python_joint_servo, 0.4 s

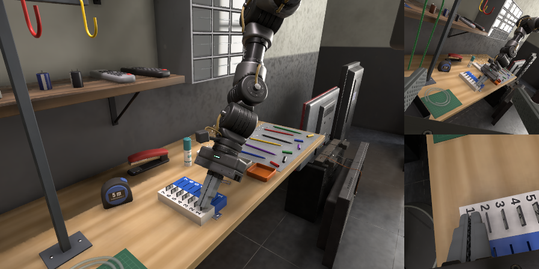R joints 39 74 -110 112 10 -12 -129, 326 -360 43, 43 44 -79, 71 -71 0, 2. L joints 54 37 -55 78 -56 46 -133, 551 111 323, -13 -99 -10, -97 10 23, 110. Torso joints 799. Camera 360 99 395, -6 -93 -37, -100 7 -1
right.servo_j([0.682, 1.289, -1.912, 1.961, 0.180, -0.208, -2.256])
right.gripper.move(0.002)
left.servo_j([0.949, 0.637, -0.957, 1.354, -0.973, 0.809, -2.316])
left.gripper.move(0.110)
torso.move(0.799)

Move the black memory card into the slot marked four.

right.servo_j([0.686, 1.295, -1.911, 1.970, 0.175, -0.211, -2.256])
right.gripper.move(0.000)
